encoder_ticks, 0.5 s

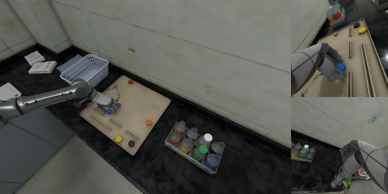R joints 81 56 -44 100 -113 96 -126, 631 -150 1206, 0 0 -100, 100 0 0, 104, tips 9 -10 133, 25 112 135, 7 113 135, -11 113 131. L joints -2 66 -9 94 91 -53 -46, 491 554 774, 0 0 -100, -74 67 1, 31, tips 14 -25 134, 26 -72 135, 7 -72 135, -11 -43 71. Torso joints 746. Base. Camera 451 71 1470, 33 50 -80, 81 -58 -3
2973,2689,1549,3187,761,3143,615,104,9,-10,133,25,112,135,7,113,135,-11,113,131,2026,2801,1941,3114,3083,1449,1523,31,14,-25,134,26,-72,135,7,-72,135,-11,-43,71,746,0,0,2048

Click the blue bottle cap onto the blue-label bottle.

2972,2689,1549,3187,762,3143,615,104,9,-10,133,25,112,135,7,113,135,-11,113,131,2026,2801,1941,3115,3083,1449,1523,29,14,-23,134,25,-66,135,7,-73,135,-11,-43,71,746,0,0,2048
